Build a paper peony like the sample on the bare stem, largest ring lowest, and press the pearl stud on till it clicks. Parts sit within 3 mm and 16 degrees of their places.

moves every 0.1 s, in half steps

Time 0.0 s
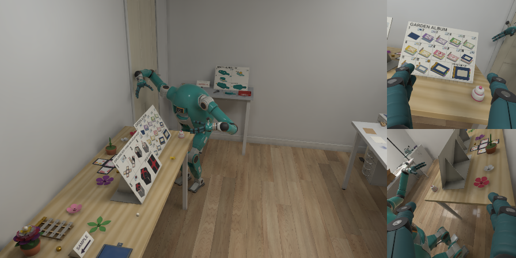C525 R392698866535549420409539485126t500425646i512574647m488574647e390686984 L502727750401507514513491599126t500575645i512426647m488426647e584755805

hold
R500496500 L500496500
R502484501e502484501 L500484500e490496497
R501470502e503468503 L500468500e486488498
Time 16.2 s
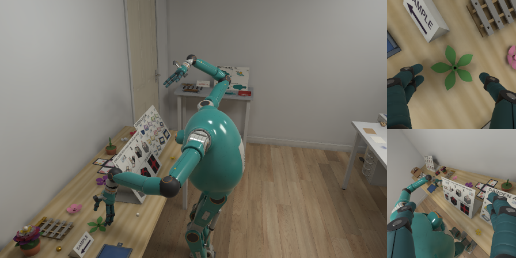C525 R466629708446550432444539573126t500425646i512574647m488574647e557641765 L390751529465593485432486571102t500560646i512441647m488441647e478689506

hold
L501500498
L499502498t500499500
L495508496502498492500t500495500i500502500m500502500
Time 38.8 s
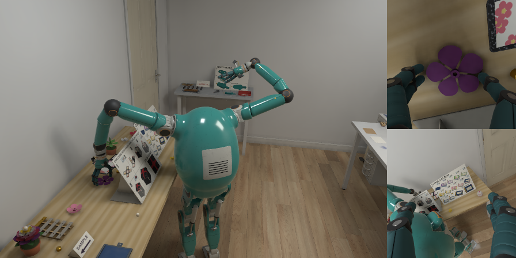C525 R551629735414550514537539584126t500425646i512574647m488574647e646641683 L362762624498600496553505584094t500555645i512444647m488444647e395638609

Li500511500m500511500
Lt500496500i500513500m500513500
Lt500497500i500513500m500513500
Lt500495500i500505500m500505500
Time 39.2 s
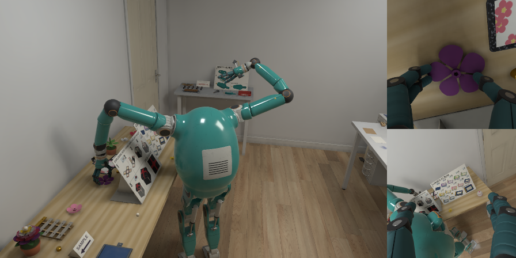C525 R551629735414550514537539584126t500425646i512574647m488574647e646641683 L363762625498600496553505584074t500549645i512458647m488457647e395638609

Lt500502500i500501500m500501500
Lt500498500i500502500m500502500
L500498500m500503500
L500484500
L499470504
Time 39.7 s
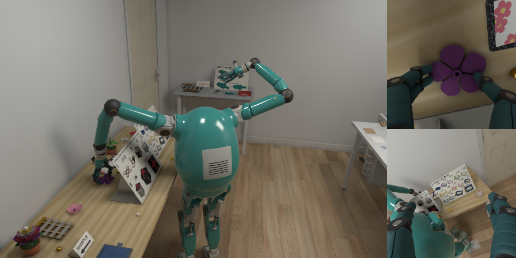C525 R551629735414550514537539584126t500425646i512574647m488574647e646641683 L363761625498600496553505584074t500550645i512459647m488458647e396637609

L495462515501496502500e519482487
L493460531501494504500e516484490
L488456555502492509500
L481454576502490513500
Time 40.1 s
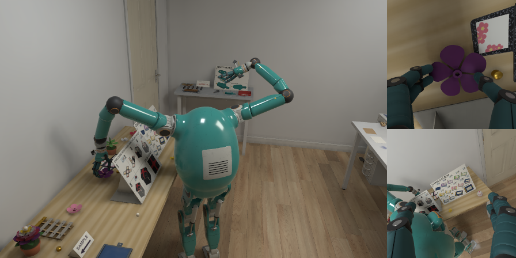C525 R551629735414549514537539584126t500425646i512574647m488574647e646641683 L361751632494600497550506587074t500550645i512459647m488459647e399633607

L482456587506490514500
L483460591508488515500
L485462592509488511500
L486464594508488507500
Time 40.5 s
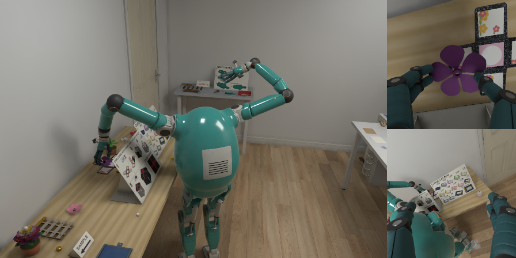C525 R551629735414550514537539584126t500425646i512574647m488574647e646641683 L357742652484599501541506591074t500550645i512459647m488459647e399631610

L488462595508488502500
L492462594508488500500
L490460593508488502500
L490460593506490500500
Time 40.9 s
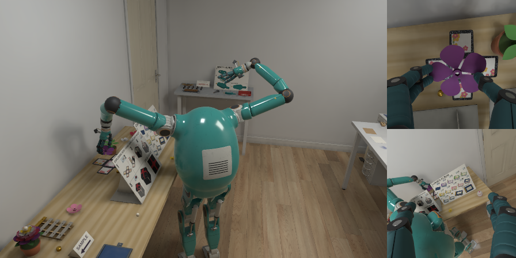C525 R551629735414550514537539584126t500425646i512574647m488574647e646641683 L354733673481598505532501595074t500550645i512459647m488459647e394637614

L490460593504490495500
L488462595499490489500
L484470600492490485500
L484478600487490481500e449610599
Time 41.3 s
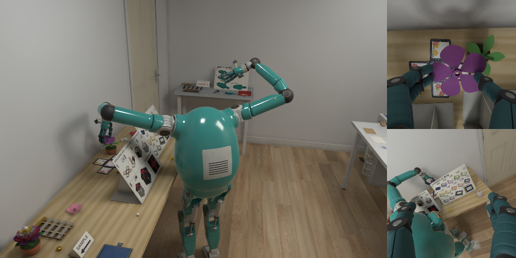C525 R551629735414550514537539584126t500425646i512574647m488574647e646641683 L352725694489599503524500597074t500550645i512459647m488459647e384653624

L488488595487490481500e467596615
L493496586490494486500e484570614
L496506553492496493500
L498508527496498499500
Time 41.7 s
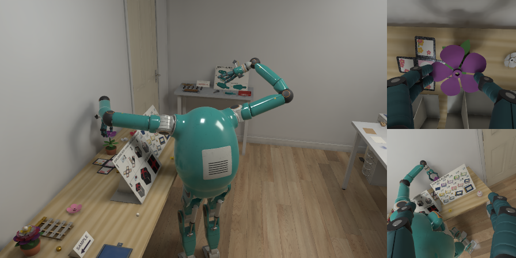C525 R551629736414550514537539584126t500425646i512574647m488574647e646641683 L350724711501600494519505598074t500550645i512459647m488459647e379669646

L500510508
L499508504
L499506502500500500500
hold
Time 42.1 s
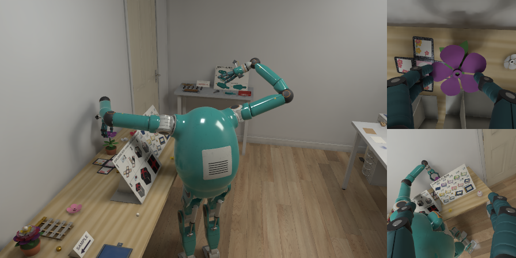C525 R551629735414550514537539584126t500425646i512574647m488574647e646641683 L350726713501600494518506598074t500550645i512459647m488459647e379670648

hold
hold
L500502500
L500506500
L500508500
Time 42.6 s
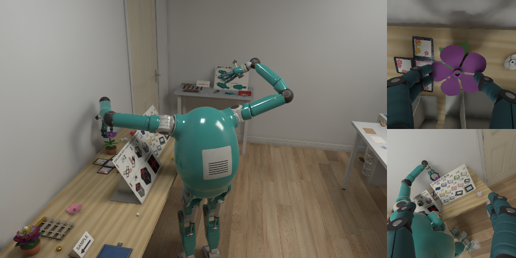C525 R551629735414550514537539584126t500425646i512574647m488574647e646641683 L350727713501600494518506598074t500550645i512459647m488459647e379671648

L500510500
L500510500
L500510500
L500510500
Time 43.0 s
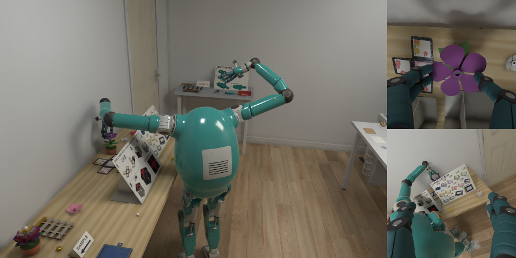C525 R551629735414550514537539584126t500425646i512574647m488574647e646641683 L350729713501600494519506598074t500550645i512459647m488459647e379671648

L500510500
L500510500
L500510500
L500510500
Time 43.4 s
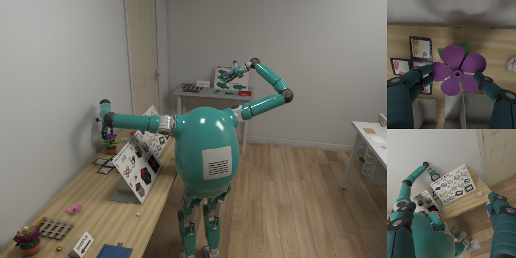C525 R551629735414550514537539584126t500425646i512574647m488574647e646641683 L350731713501600494519506598074t500550645i512459647m488459647e379672648

L500510500
L502512501
L502512501
L500510500
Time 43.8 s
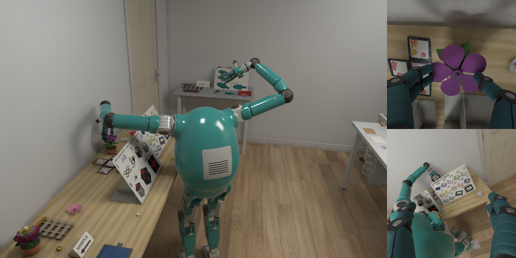C525 R551629735414550514537539584126t500425646i512574647m488574647e646641683 L350733713501600494518506598074t500550645i512459647m488459647e379673648

L500510500
L500510500
L500510500
L500510500
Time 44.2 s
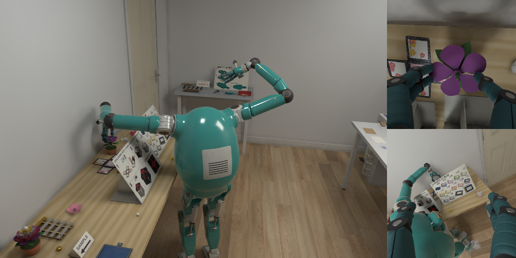C525 R551629735414550514537539584126t500425646i512574647m488574647e646641683 L350736713501600494519506598074t500550645i512459647m488459647e379674648

L500510500
L500510500
L500512500
L500512500
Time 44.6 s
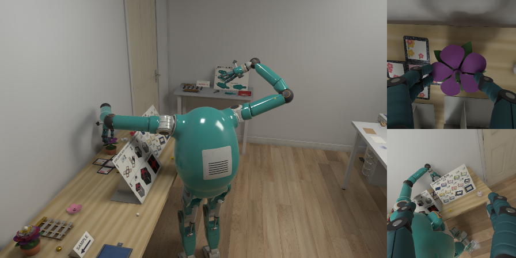C525 R551629735414550514537539584126t500425646i512574647m488574647e646641683 L350738713501600494519506598074t500550645i512459647m488459647e379675648

L500510500
L500510500
L500510500
L500510500
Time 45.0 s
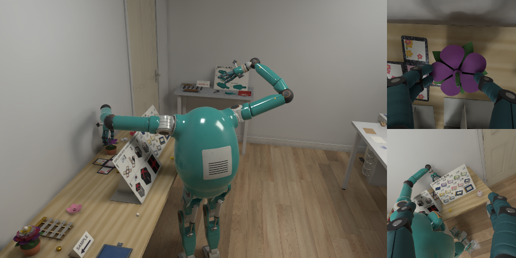C525 R551629735414550514537539584126t500425646i512574647m488574647e646641683 L350740713501600494519506598074t500550645i512459647m488459647e379676648

L500510500502498501500
L500508500
L500500500500500500500
L500500500498502499500
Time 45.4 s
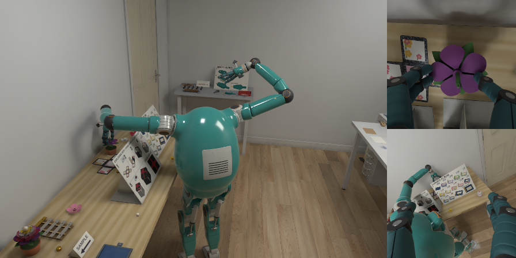C525 R551629735414550514537539584126t500425646i512574647m488574647e646641683 L350741713500600494518505598074t500550645i512459647m488459647e379676648

hold
L500500500
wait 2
L501500502i500501500m500501500
L501500504t500502500i500495500m500495500
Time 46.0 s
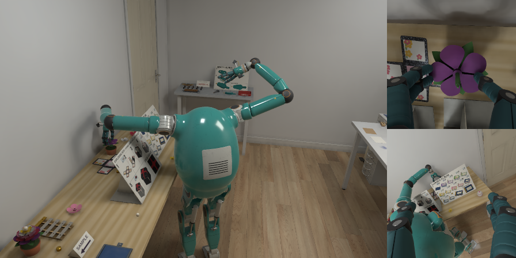C525 R551629735414550514537539584126t500425646i512574647m488574647e646641683 L350741713500600494518506598074t500549645i512459647m488458647e379676648

L501500504t500506500i500488500m500488500
L501500504t500508500i500486500m500486500
Lt500508500i500488500
L499496502i500494500
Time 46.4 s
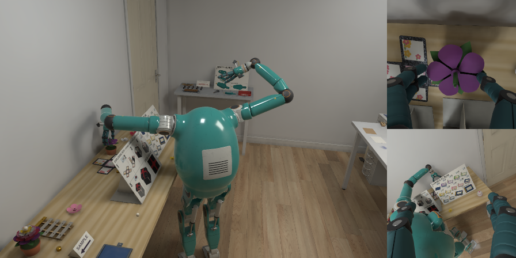C525 R551629735414550514537539584126t500425646i512574647m488574647e646641683 L350741714501600494519506598093t500556645i512446647m488446647e379676649

L499476502t500501500
L500454500501498502500
L501436498505500506500
L501430498509500511500
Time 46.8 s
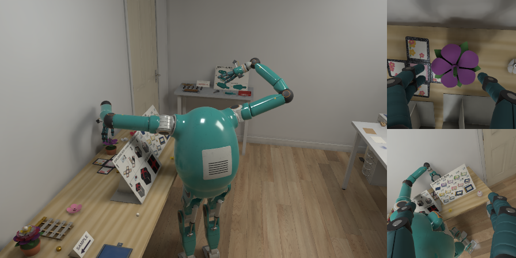C525 R551629735414550514537539584126t500425646i512574647m488574647e646641683 L350731714498600496518504598096t500557646i512444647m488444647e379672647

L501440496514500517500
L502452494518500522500
L502460494520500523500
L504462495520500523500
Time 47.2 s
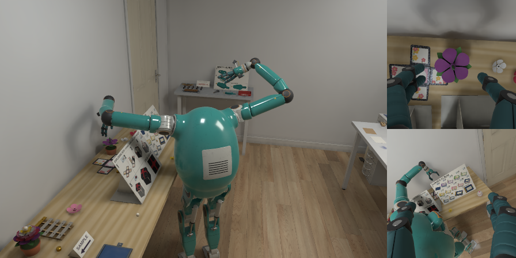C525 R551629735414550514537539584126t500425646i512574647m488574647e646641683 L350720713482598509518495598096t500557646i512444647m488444647e380663636

L504468495517502520500
L503472497514502515500
L501478498511500512500
L499484498508500509500
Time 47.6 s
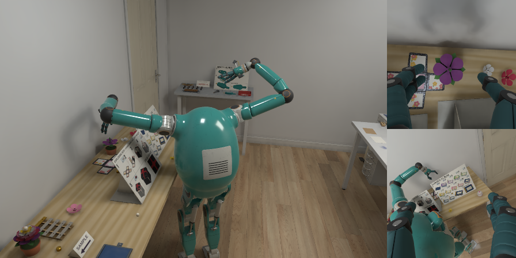C525 R551629735414550514537539584126t500425646i512574647m488574647e646641683 L350713713470593519520486597096t500557646i512444647m488444647e382656628

L501492498
hold
L500500500
hold
hold
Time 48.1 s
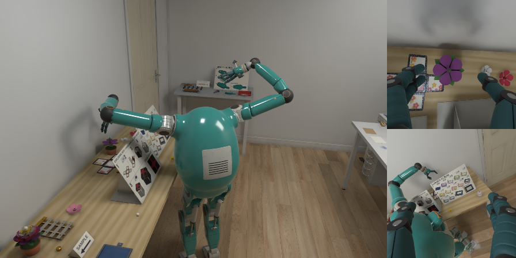C525 R551629735414550514537539584126t500425646i512574647m488574647e646641683 L350712713469593521521485597096t500557646i512444647m488444647e383655627

B503495497
B507486492
B510479488
B511476487
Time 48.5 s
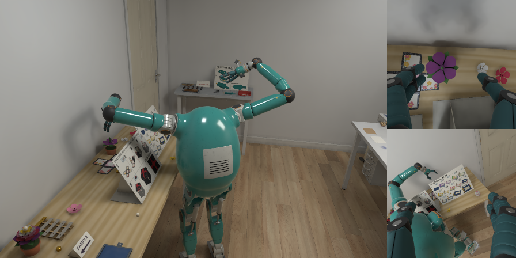C525 R556629738415550516539539584126t500425646i512574647m488574647e651641685 L355712720469593522523485596096t500557646i512444647m488444647e386655634

B511479489
B508485492
B504493496
B507494494
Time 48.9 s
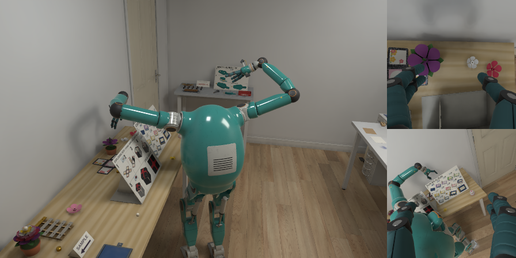C525 R565629744415549518540539582126t500425646i512574647m488574647e657641687 L363712731469593522525485596096t500557646i512444647m488444647e391655643

B516488487
B524481481
B525480481
B518485487
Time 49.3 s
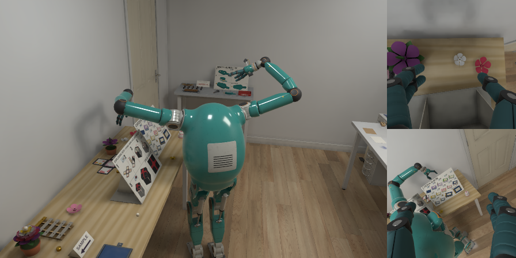C525 R573629753416550522545540580126t500425646i512574647m488574647e662641691 L371712749471593524530485594096t500557646i512444647m488444647e394655660

B509493494
B512497493
B523496485
B533493480
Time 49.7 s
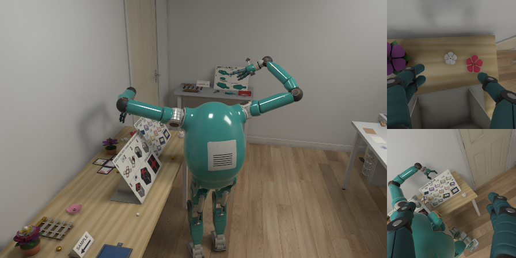C525 R576628755417549525547538579126t500425646i512574647m488574647e663641694 L373711759472592526533484593096t500557646i512444647m488444647e395655672

B531492482
B519495490
B511500494
B516505491
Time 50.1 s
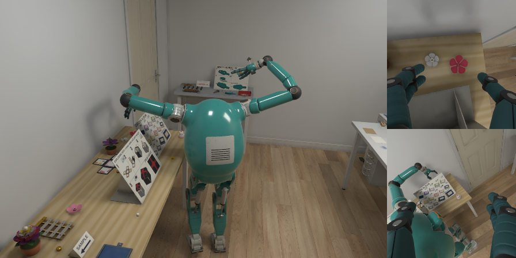C525 R579629767418549528550540577126t500425646i512574647m488574647e664641700 L377712778472593526536485592096t500557646i512444647m488444647e395655688

B527507485
B531507484
B522505489
hold
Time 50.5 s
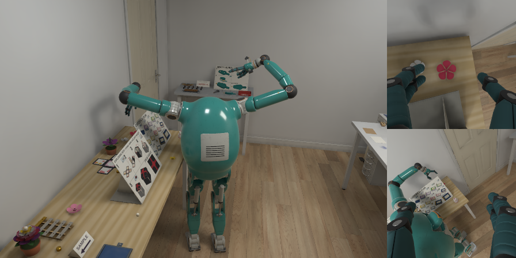C525 R577630778419550531553540575126t500425646i512574647m488574647e659641705 L376714797474593526540486591096t500557646i512444647m488444647e390655704

hold
hold
hold
hold
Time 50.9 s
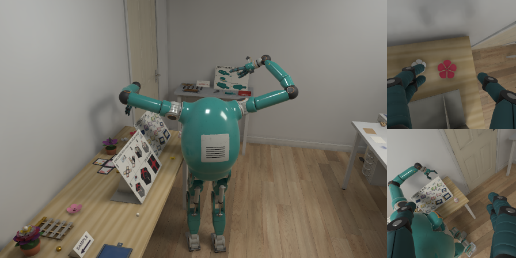C525 R578629774419549532553539575126t500425646i512574647m488574647e660641704 L376712793474593527540485590096t500557646i512444647m488444647e390655703

hold
hold
hold
hold
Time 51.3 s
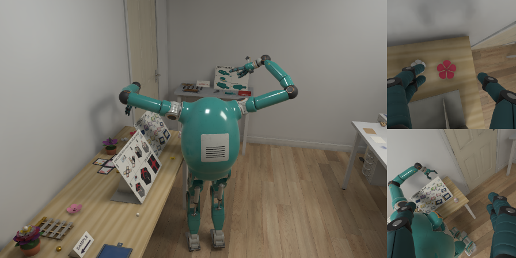C525 R578629775419549532553539575126t500425646i512574647m488574647e660641705 L376712794474593527540485590096t500557646i512444647m488444647e390655704

hold
L501524502496506499500
L504550501492512498500
L503576503490516499500
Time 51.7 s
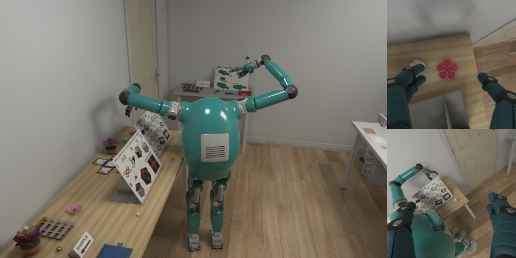C525 R577629775419550531553539575126t500425646i512574647m488574647e659641705 L377718794476594525544487589096t500557646i512444647m488444647e390657705

L505588506490522499500
L505594504486524498500
L505588504485524495500
L505572504486520492500
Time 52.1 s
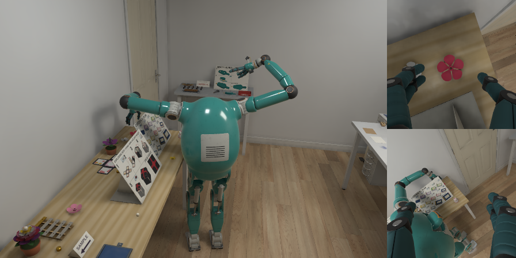C525 R577629775419550531553539575126t500425646i512574647m488574647e659641705 L378738795482596519559495581096t500557646i512444647m488444647e389667711

L503554503486514490500
L501540502488510492500
L501530502491506495500
L499516502
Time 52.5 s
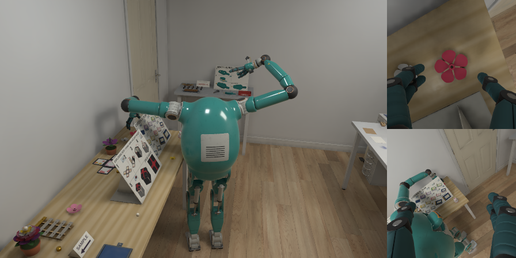C525 R577629775419550531553539575126t500425646i512574647m488574647e659641705 L378747796489599511565499576096t500557646i512444647m488444647e389674716

hold
L500500500
hold
R500500500 L500502500t500497500i500503500m500503500
L498514499495500496500t500496500i500501500m500502500
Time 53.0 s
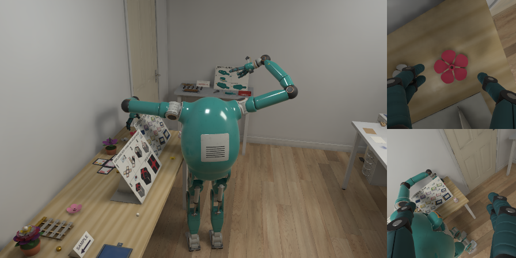C525 R577629775419550531553539575126t500425646i512574647m488574647e659641705 L378748796489599511565499576095t500557645i512444647m488444647e389675716

L498530501489500495500t500493500i500503500m500504500
L497536503485500493500t500501500i500499500m500501500
L497536503483500493500t500498500i500503500m500503500
L499536502485500493500t500502500i500502500m500501500
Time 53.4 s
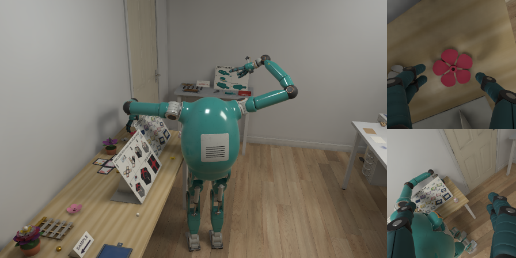C525 R577629775419550531553539575126t500425646i512574647m488574647e659641705 L378755796494600501565503576090t500553646i512445647m488447647e391681723

L500534500489500495500t500498500m500503500
L499526502t500501500m500499500
L499518502
L498510499
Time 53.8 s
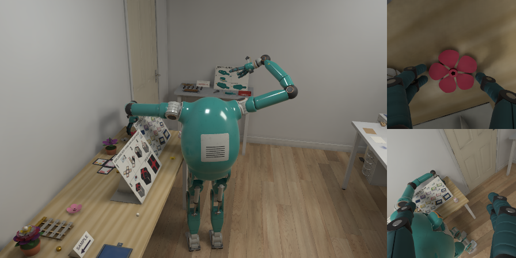C525 R577629775419550531553539575126t500425646i512574647m488574647e659641705 L378762796497600496565505576088t500553646i512447647m488448647e393685727

hold
hold
hold
Lt500492500i500508500m500508500
L501500498t500488500i500511500m500512500
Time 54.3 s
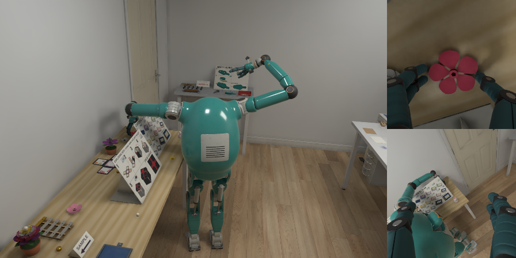C525 R577629775419550531553539575126t500425646i512574647m488574647e659641705 L378762796497600496565505576082t500550646i512451647m488450647e393685727

Li500511500m500512500
Lt500493500i500511500m500512500
Lt500496500i500512500m500499500
Lt500506500i500512500
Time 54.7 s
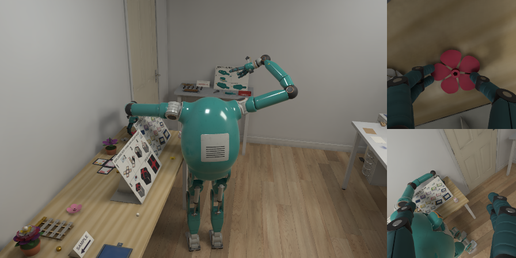C525 R577629775419550531553539575126t500425646i512574647m488574647e659641705 L378762796497600496565505576064t500542646i512463647m488459647e392685727

Lt500505500i500500499m500502500
Lt500501500i500499499m500506499
hold
Lt500494500i500503500m500507500
